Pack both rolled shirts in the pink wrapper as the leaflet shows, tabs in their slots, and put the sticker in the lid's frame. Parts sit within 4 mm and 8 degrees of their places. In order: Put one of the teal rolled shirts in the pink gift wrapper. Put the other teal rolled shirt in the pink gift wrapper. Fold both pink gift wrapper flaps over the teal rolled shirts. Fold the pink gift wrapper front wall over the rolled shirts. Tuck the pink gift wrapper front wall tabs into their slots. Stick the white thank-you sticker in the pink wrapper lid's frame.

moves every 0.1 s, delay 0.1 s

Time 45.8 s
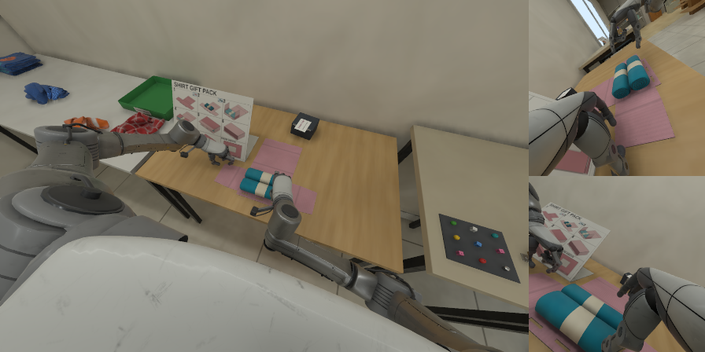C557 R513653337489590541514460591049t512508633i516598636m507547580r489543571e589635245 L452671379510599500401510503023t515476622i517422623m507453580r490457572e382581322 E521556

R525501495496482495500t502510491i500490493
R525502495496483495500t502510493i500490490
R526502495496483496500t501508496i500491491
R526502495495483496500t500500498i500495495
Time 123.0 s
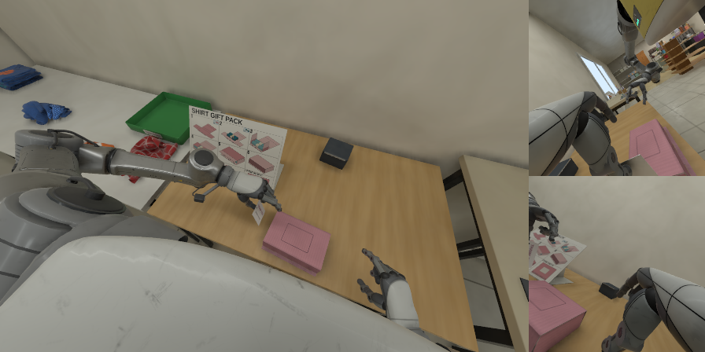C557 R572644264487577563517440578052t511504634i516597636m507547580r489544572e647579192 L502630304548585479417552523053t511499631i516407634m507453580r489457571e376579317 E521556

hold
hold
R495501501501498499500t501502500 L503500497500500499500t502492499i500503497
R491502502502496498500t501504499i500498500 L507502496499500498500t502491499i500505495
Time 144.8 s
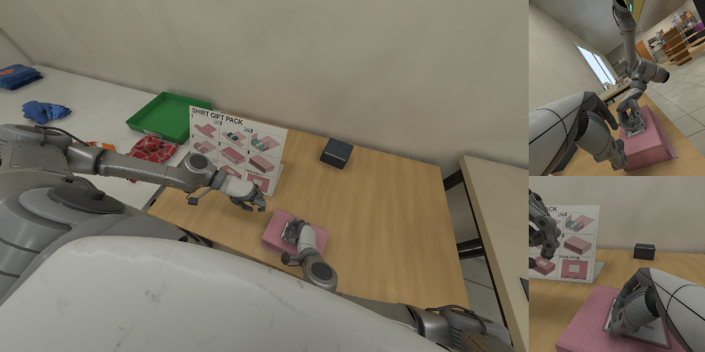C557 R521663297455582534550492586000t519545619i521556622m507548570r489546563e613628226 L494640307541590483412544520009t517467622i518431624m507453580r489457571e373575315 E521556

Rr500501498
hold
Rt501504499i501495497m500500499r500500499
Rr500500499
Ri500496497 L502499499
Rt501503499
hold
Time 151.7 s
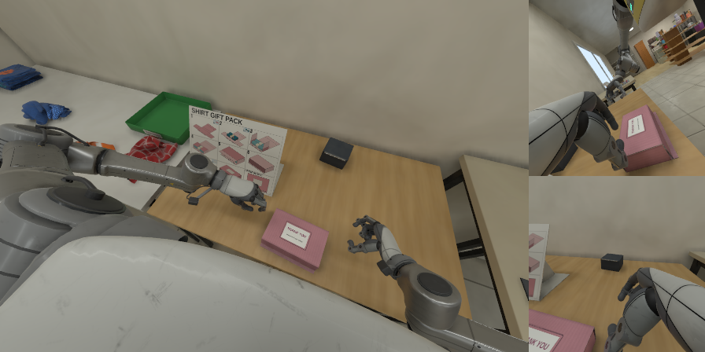C557 R571646289455582534550492586028t515520622i517581624m507547581r489543571e648580201 L494640307541590483412544520009t517467622i518431624m507453580r489457571e373575315 E521556

hold
hold
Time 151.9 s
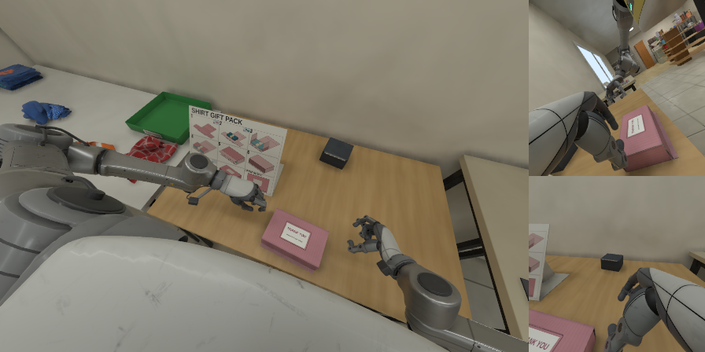C557 R571646289455582534550492586028t515520622i517581624m507547581r489543571e648580201 L494640307541590483412544520009t517467622i518431624m507453580r489457571e373575315 E521556

L500499499
done
